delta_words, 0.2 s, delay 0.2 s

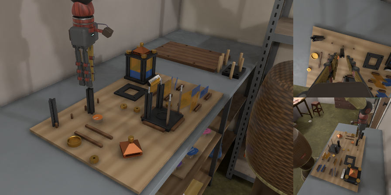R -177 391 795, 2 100 0, 28 0 96, 31. Camera 546, 2 50 87, 100 -5 0

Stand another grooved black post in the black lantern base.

R right 1 down 7 away 1 tipleft 1
